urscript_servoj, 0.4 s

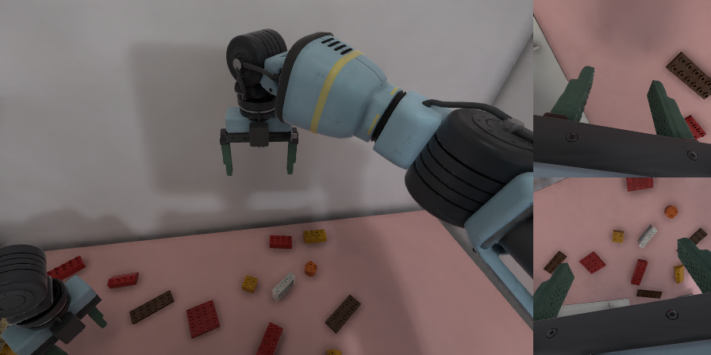R joints 115 0 -79 51 -94 101 -129, 594 -4 314, 0 0 -100, 0 -100 0, 110. L joints 113 68 -119 123 74 -66 115, 372 331 95, 1 0 -100, 84 -55 0, 58. Torso joints 448. Base. Camera 175 -3 633, 77 -3 -63, -3 -100 0
servoj([2.0044, -0.0060, -1.3818, 0.8891, -1.6440, 1.7562, -2.2472]) # right
rq_move(0) # right
servoj([1.9725, 1.1870, -2.0823, 2.1454, 1.2890, -1.1598, 2.0107]) # left
rq_move(122) # left
set_torso([0.448])
set_base([0.000, 0.000, 0.0000])

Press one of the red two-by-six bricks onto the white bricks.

servoj([2.0048, -0.0045, -1.3813, 0.8909, -1.6437, 1.7561, -2.2468]) # right
servoj([1.9218, 0.8484, -2.0584, 2.1575, 1.2497, -1.1609, 1.8931]) # left
set_base([0.000, 0.000, 0.0001])
